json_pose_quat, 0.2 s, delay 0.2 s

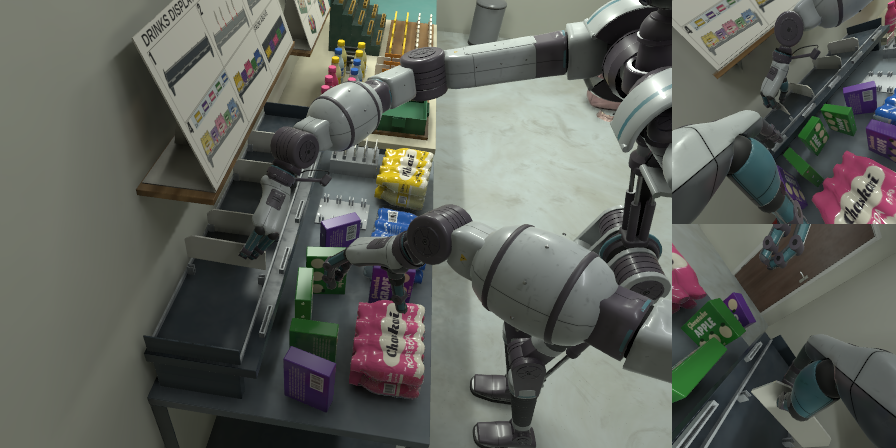R 831 272 236, 42 12 -90, -5 99 11, 0, tips 19 48 152, 25 66 154, 5 67 154. L 562 407 309, 0 2 -100, -94 35 0, 119, tips 21 14 152, 30 -130 154, 6 -130 154. Base. Camera 562 1095 1089, 8 -74 -67, -99 -15 5
{"right": {"position": [0.831, 0.272, 0.236], "rotation": [0.215, -0.013, 0.975, 0.058], "gripper": 0.000, "thumb": [0.019, 0.048, 0.152], "index": [0.025, 0.066, 0.154], "middle": [0.005, 0.067, 0.154]}, "left": {"position": [0.562, 0.407, 0.309], "rotation": [0.005, -0.572, 0.820, 0.006], "gripper": 0.119, "thumb": [0.021, 0.014, 0.152], "index": [0.030, -0.130, 0.154], "middle": [0.006, -0.130, 0.154]}, "base": [0.000, 0.000, 0.000]}

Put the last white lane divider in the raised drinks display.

{"right": {"position": [0.834, 0.273, 0.229], "rotation": [0.237, -0.006, 0.969, 0.066], "thumb": [0.023, 0.082, 0.137], "index": [0.029, 0.041, 0.142], "middle": [0.006, 0.057, 0.149]}, "left": {"position": [0.562, 0.407, 0.308]}}
